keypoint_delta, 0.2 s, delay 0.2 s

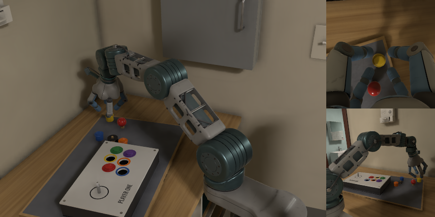R -243 748 1269, -16 93 32, 97 9 23, 46, tips 0 -33 157, 33 0 158, 0 32 157, -33 0 157. Base. Camera 821, -2 51 86, 100 4 0

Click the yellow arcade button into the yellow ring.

R502505499494499499503500501t500500501i500500500m500500500r500500500 B500500500
